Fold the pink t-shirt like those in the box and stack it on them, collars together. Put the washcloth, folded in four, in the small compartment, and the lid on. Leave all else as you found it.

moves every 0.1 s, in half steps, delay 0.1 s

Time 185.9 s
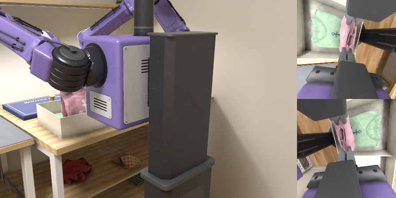C516 R434578548501593463436529571009e505483556 L418578533537593495564471429007e386504455

R481518524491500492500 L481520524492500494500
R479520522491500492500 L479520522491500492500
R479520522491500492500 L479520522491500492500
R479522522491500495500 L479522522491500492500
R481524521491500495500 L482522522492500494500
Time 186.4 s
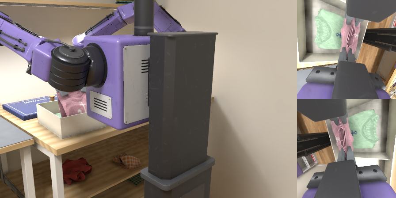C516 R429582553507590456438539568009e498492560 L413582538543590488562462431007e387509463

R484524521491500492500 L484524521492500494500
R484526518492500494500 L484526518492500494500
R484526518495500494500 L484526518493500495500
R484530518496500495500 L483528517495500494500
R484530518496500495500 L485530517496500495500
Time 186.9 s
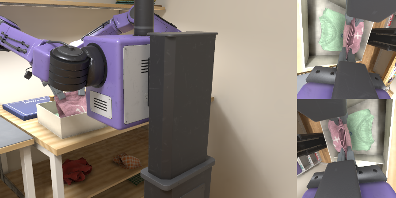C516 R425588557512586451440545566009e492502563 L409588543547587483560455434007e389515471

R485532517495500497500 L485532517496500495500
R486532514495500497500 L487532516495500497500
R487534513495500497500 L487534513
R489534512 L489534512496498498500
R490532510 L490532510
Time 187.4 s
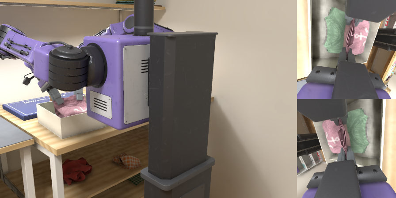C516 R422595561514584448441550564009e487512564 L406594546550584480558451435007e392522477

R494528508 L492528509
R495522507 L495520507
R497516505 L497516505
hold
R498504501
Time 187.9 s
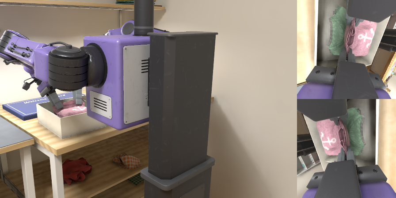C516 R421600562514584448441550564009e485519565 L405599548550584480558450436007e393527480

hold
hold
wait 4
R498502501502502499505 L498502501502502499507
R497502505503502500513 L495504504503502500514
R492502509505502503500 L492504509505502503500e497510497
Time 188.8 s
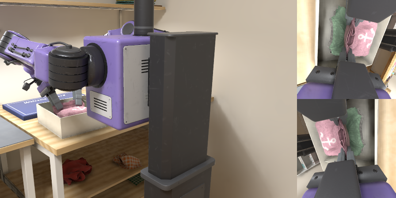C516 R421600563514584448442550564020e484519564 L404600548550584480558450435020e393527481

R487500513508500506500 L487502513508500506503e496504495
R484496515512500511500 L485498517512500511500
R484492518516500513500 L484492518516500513500
R484488518517500515500 L484488518517500515500
R485484520517500515503 L484484518517500515500
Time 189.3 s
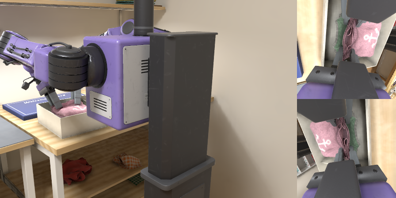C516 R418600566509589454439541568022e485517564 L401600551545589487561459432024e393527480

R485482517516500513500 L485482517517500515500
R487480516516500513500 L487478516516500513500
R489474512512500511500 L489474512513500510500
R494472508510500510500 L491472508509500508500
R497468505508500506500 L493470504508500506500
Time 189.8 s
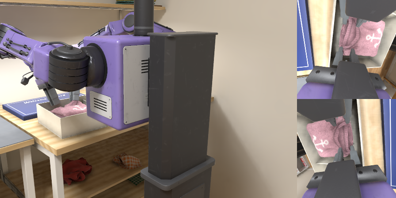C516 R415596569501593464436528572025e487510563 L399596554536593496564472428024e391522476

R498468507508500506500 L494468502506500508503
R499468506507500505500 L494466502507500505500
R499466506505500506503 L496468501507500505500
R501466504505500506500 L497468500507500505500
R503468503505500506500 L496468498507500505500
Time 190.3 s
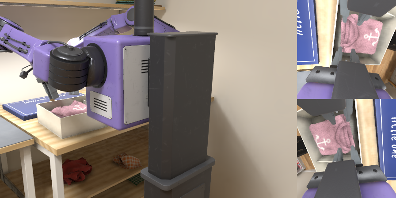C516 R414589570495595469435520573028e489504562 L397589555532595502565480427027e391517474

R503468503507500505500 L495468497505500506500
R505468503507500505500 L496468495505500506500
R505468506507500505500 L496468495505500506500
R507468505507500505500 L495468494507500505503
R507468505507500505500 L495468494507500505500
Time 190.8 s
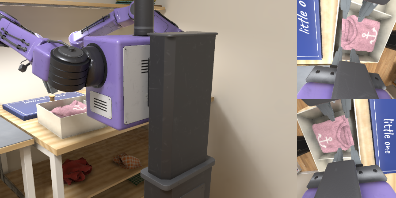C516 R415582571491596474434514574028e493497560 L396582554527596506566486426027e390511470

R508468504507500505503 L494470492507500505500
R508472504505500506500 L495472491507500505500e492486478
R510476502504500505500 L496476493e494490479
R507482502503500503500 L498480494503500503500e495494484
R504486502 L497486497503500503500e498492488
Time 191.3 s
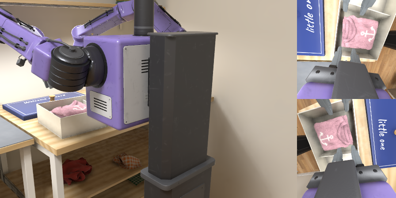C516 R417576572487597478434509574031e497491559 L395576552524597510566491425030e389507465

R503492500503500500500
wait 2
R500500500
hold
R500500500 L502500499
R503502495 L505502496
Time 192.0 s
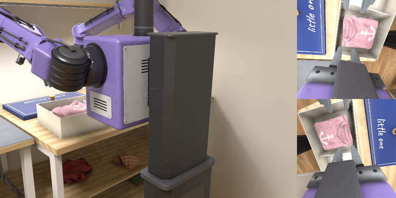C516 R417574572487597479434507574031e498490558 L395575552523597511566493425030e389506464

R506506488500500500505 L511506494500500500506
R510512481501500502500 L518510488501498502500
R511516476503500503507e506484488 L524514485503498503505
R516522469e509482485 L530520480
R518526465503498503505e507482484 L536526478504500502506
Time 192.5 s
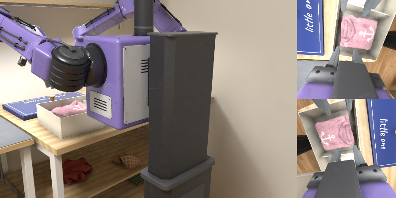C516 R418576570486597480434506575042e499488557 L397576551522597512567494426041e388506462

R521530462503498503500 L538530477504500502500
R519532464504500505506 L536532478503500503506
R521534465 L536534478503500503500
R521534465503500503506 L536536478503500503506
R519536466503498503500 L535536479504500502500
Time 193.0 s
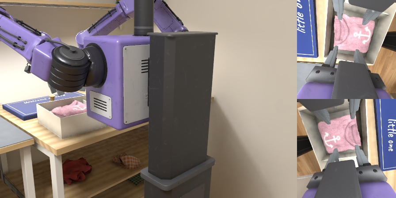C516 R422582562484597482433503574053e500485554 L405582546520597514567497426053e388504459

R519538466503498503500 L533538481504500502500
R519538466503500503500 L533538481
R519540469 L532538479501500502500e497506500
R517542473 L527542483
R515546480 L521544485
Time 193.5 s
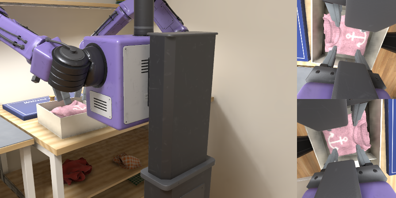C516 R426590555482597483433500574059e500483552 L412590542519597516567500426059e387504457

R508544488 L512544493
R503540495 L505540496
R502534499 L502534499
R500526500 L502526499
hold
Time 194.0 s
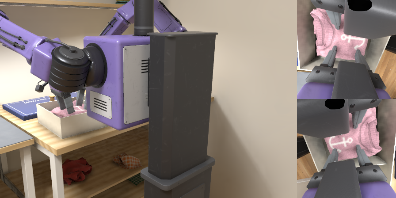C516 R428600552482597483433500574059e497487553 L415600540518597516567500426059e387507459

R500506500 L500506500
hold
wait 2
R500492500 L500492500
R500484500 L499484498
R501470502 L499470498
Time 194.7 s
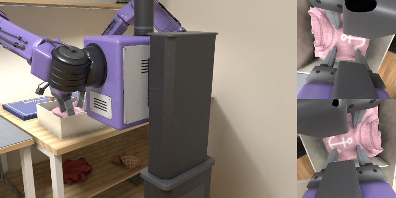C516 R428602552482597483433500574059e496488554 L415602540518597516567500426059e387508460

R504462502 L497462497
R505452503 L497450497e499484480
R507444505500500500497 L495444497500500500497
R509440508 L495440497
R510438512500500500497 L493440495500500500495
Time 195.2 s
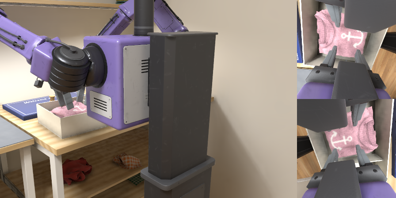C516 R429593553482597483433500574056e501483552 L415593539518597516567500426058e387504456

R515440516 L493440495
R518442519 L492442496
R518450519 L493450498
R515458519500500500497 L492458499500500500497
R513468515 L493468498
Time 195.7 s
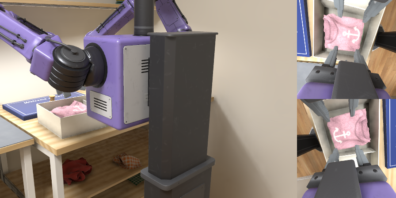C516 R432580556481597483433500574053e509477552 L413580539518597517567500426053e388499452

R510478512 L494476499
R506486508 L497486500
hold
hold
R500500500
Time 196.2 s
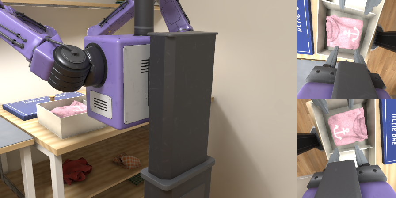C516 R434576558481597484433500574050e513476552 L412576538518597517567500426050e388498450

hold
hold
B500500503
B500500509
B500500517
B500500525
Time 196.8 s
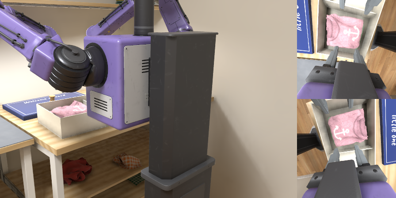C516 R433576558482597483432500573050e512476552 L411576537518597517568500427050e389498449

B500500532
R499500498 B500500538
R499500498 L500500497 B500500544
B500500549
B500500555
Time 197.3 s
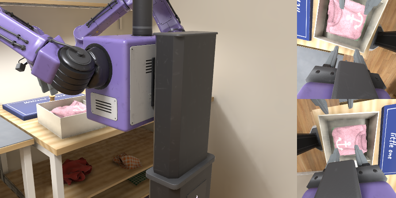C516 R421576547484597481423500564050e501476552 L402576524516597519577500436050e391498436

L499498498 B500500561
R499500498500498500500 L499498498 B500500567
B500500571
B500500575
B500500578
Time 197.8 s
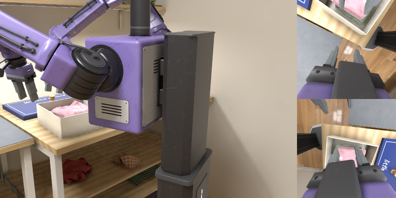C516 R404576525489597478410500544050e482476549 L391575498511597522590500456050e400498410

B500500582
R502498499 L500500497 B500500584
B500500587
B500500588
R502500499 B500500590
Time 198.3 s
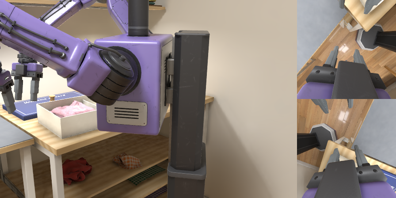C516 R391576496495597476402500518050e458476538 L386576467505597524598500481050e420498382

B500500590
B500500590
B500500589
B500500588
B500500586
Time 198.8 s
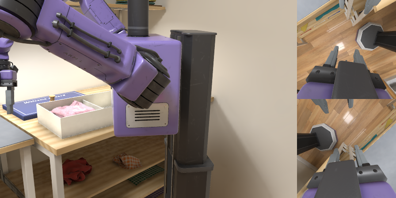C516 R387576454504597475401500483050e437476519 L392576425496597524599500516050e450498359

B500500583
B500500580
B500500577
B500500574
B500500569
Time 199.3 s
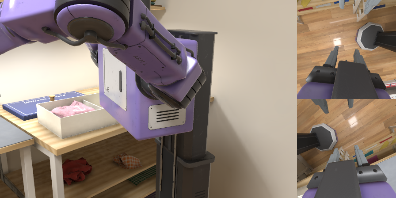C516 R393576424510597477409500458050e423476497 L406576397490597522591500542050e483498347

L500500503 B500500564
B500500558
B500500553
B500500547
R498500501 B500500540
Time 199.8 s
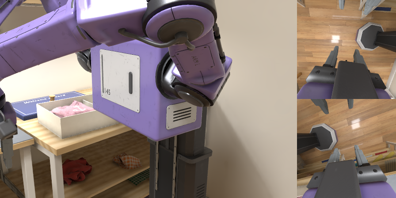C516 R406576398515597481422500437050e418476477 L425576375485597519578500562050e509498345

B500500534
L498500501 B500500527
R500500503 B500500521
B500500513
R498500504500502500500 L498498501
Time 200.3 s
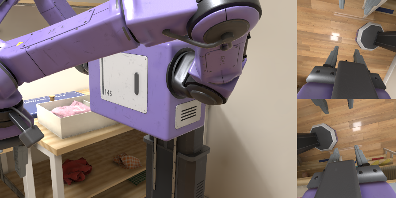C516 R413576388517597482429500430050e417476467 L435576367483597518571500570050e523498347

B496500501
B487500500
R501498502500500500500 B476500500
B465500500
B455500499
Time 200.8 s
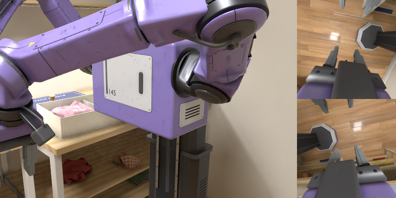C516 R416576391518597483429500430050e420476470 L437576369483597518571499571050e527498350

L504498505 B446500499
B439500499
B434500500
B431500500
B429500500
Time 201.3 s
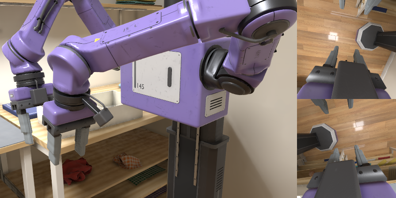C516 R436576411517597483429500430050e440476490 L457576390483597518571500570050e547498370

B429500500
B432500499
B436500499
B442500499
B449500500
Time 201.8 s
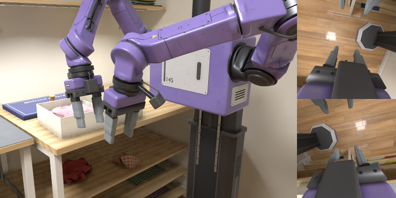C516 R463575440517597482429500430050e465476515 L485575418483597517571500570050e571498396

B458500500
B467500500
B478500500
B490500500
B498500497
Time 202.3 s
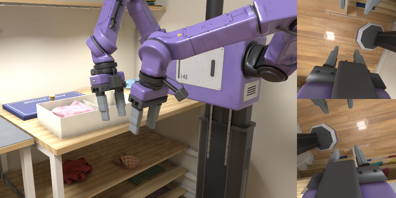C516 R476575452517597482429500430050e479476530 L497575431482597517571500570050e585498410

B501500491
B500500481
B500500472
R499498506 B500500464
L498498504 B500500457
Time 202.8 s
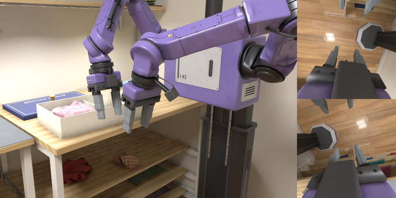C516 R472576456516597482426500433050e480476534 L492576434484597518574500567050e580498410

B500500449
B500500442
B500500436
R501498504 B500500430
B500500425
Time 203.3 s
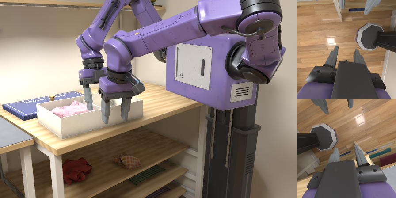C516 R459576478512597479413500450050e482476551 L474576452488597521587500550050e558498410

L500500503 B500500421
Le497506497 B500500418
B500500415
B500500414
B500500413
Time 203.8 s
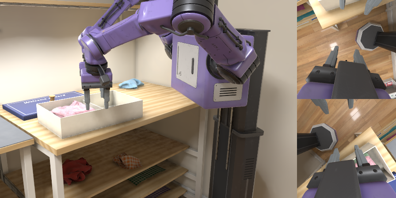C516 R450576512506597476403500478050e493476574 L457576483495597524597500523050e525498417

B500500412
B500500413
B500500415
B500500418
B500500420
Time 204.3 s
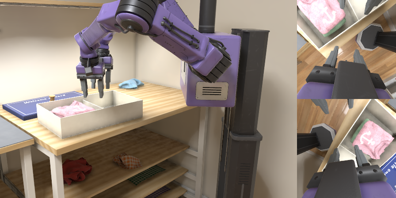C516 R451576548498597475400500508050e511476595 L448576519502597524600500492050e493498435

B500500425
R500500500 B500500430
B500500436
B500500442
B500500450
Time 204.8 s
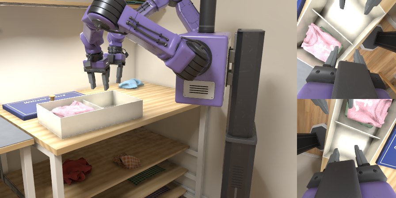C516 R460576577492597477406500533050e530476608 L450576549508597523594500467050e472498458

R500500497 L499500498 B500500457
B500500465
B500500472
L500500497 B500500481
R499500498 B500500490
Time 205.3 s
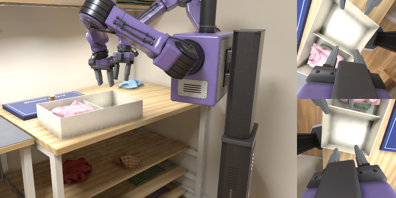C516 R467576590489597478411500545050e542476612 L454576564511597522589500455050e463498473

L499500496
hold
hold
hold
R500500500
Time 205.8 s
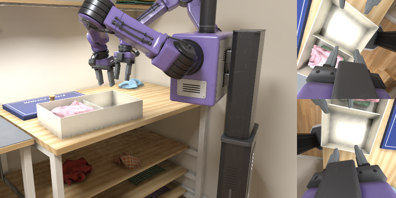C516 R468576592489597478411500547050e544476613 L454576565511597522589500454050e462498474

hold
hold
R503500510500504500500
R508498522498510501500
R513498541498518501500
R516496554498522504500
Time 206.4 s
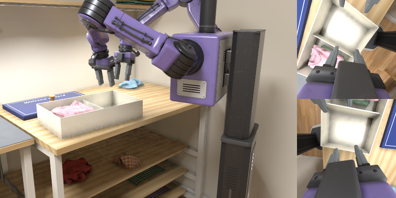C516 R468576593488597478412500547050e544476613 L454576565511597522589500454050e462498474

R520496569498528504500
R520496579498534504500
R523498585498538504500
R522498588498538504500
R522498588498538504500
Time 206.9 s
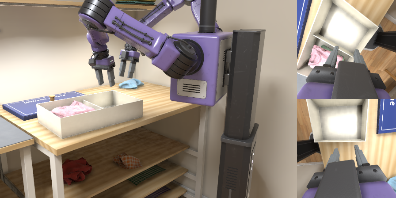C516 R472575608481596480425499566050e551474618 L454576565511597522589500454050e462498474

R520498587498538504500
R518498586498538504500
R518498586497538505500
R517498584497538505500
R517498584498538504500
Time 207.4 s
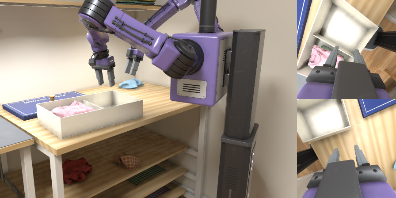C516 R476575626472595484446498584050e558473622 L454576565511597522589500454050e462498474

R516498583498538504500
R515500581497538503500
R513500580498538504500
R512500581498538504500
R510500579498538504500
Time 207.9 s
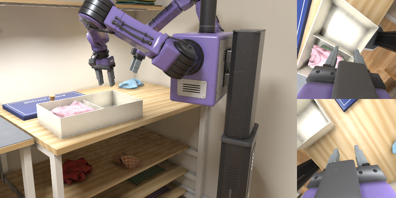C516 R479574643466594490470499595050e562474625 L454576565511597522589500454050e462498474

R509500578499538506500
R508500579501538504500
R507502575502536506500
R505500553503526503500
hold
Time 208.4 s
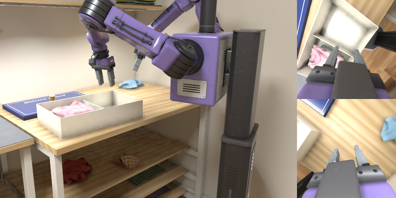C516 R481575661461592501500499600050e561475627 L454576565511597522589500454050e462498474

hold
R500500500
hold
R501502504501502502500
R500502526501512504500
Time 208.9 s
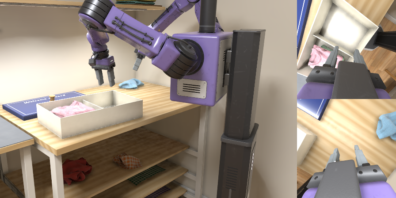C516 R481575665461592504506499600050e561475627 L454576565511597522589500454050e462498474

R502506550502524506500
R504508569502534506500
R505510576502538506500
R505510576502538506500
R505512576504538505500
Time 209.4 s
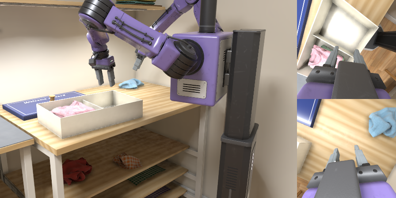C516 R482576675459590511523498597050e559476628 L454576565511597522589500454050e462498474

R502512576504538505500
R504514574504538505500
R501516574504538507500
R503516573504538507500
R500516572504538507500
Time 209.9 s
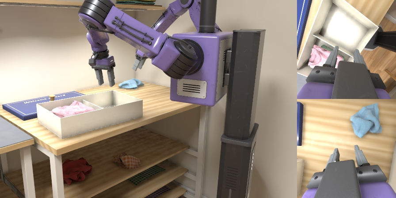C516 R482578689460589523547498588050e552481629 L454576565511597522589500454050e462498474

R500518570504538505500
R497518569504538505500
R496520568504538505500
R497518562504534507500
R498516551502530506500
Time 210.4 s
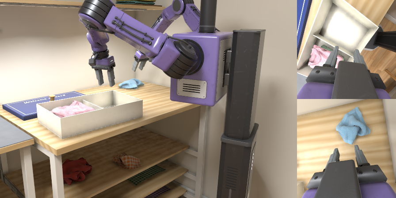C516 R482583706466586537572499569050e542488631 L454576565511597522589500454050e462498474

R499512540504524505500
R498508530503518503500
hold
hold
hold
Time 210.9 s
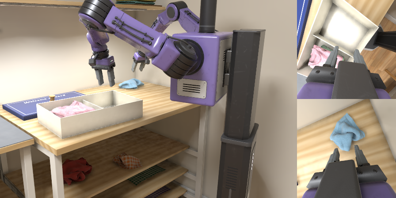C516 R481585715470585544583501556050e536494631 L454576565511597522589500454050e462498474

hold
R500500500
hold
R496502501500496500500
R494502502500492500497
R487506503501484502500
R483510504503478503500
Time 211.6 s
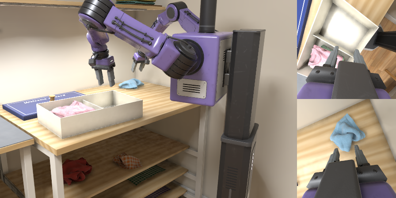C516 R481586715469585544582500557048e536494632 L454576565511597522589500454050e462498474

R475516505503472503500
R471520506503466503500
R468524505503464503500
R467526507504462505496
R467530507504464505500
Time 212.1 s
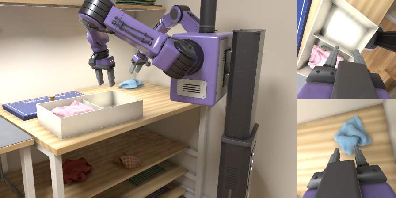C516 R475589716459583537568501573047e542498640 L454576565511597522589500454050e462498474

R467532507504464505494
R467534507504464505500e514560540
R467536507504464505500
R466540509503470503500
R466542509503476503496
